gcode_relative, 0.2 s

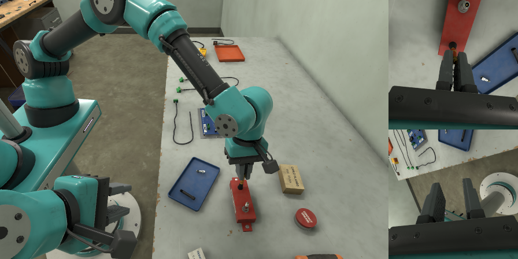R 476 -281 211, 34 63 -70, 2 -75 -66, 30. L 730 -110 87, 6 -26 -96, -97 -23 0, 6. Camera 623 -451 565, -6 71 -70, 100 10 2

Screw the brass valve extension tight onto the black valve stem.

T2 G91 G1 X2.7 Y0.2 Z0.0 A-0.3 B0.1 C-15.7 S0.3
